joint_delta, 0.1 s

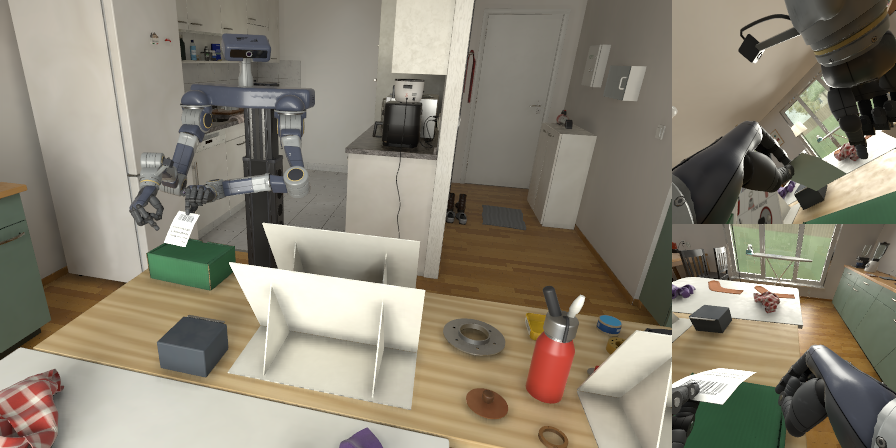R joints 3 44 -22 76 15 -70 46, 656 -41 168, 12 49 -87, 97 -25 0, 0, tips 21 44 80, 17 48 124, 6 43 75, -10 40 66, -22 39 60. L joints 20 56 -99 87 -42 -85 97, 618 57 214, 84 19 -50, -50 -6 -86, 0, tips 16 -40 124, 17 -52 125, 6 -45 66, -10 -41 59, -21 -41 53. Torso joints 602. Base. Camera 1748 798 687, -91 -21 -36, -24 97 3

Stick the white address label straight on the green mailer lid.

Rt500500500i500500500m500500500r500500500l500500500 L510493476492482512505500t500496499i501505498m500500500r500500500l500500500 B500500500
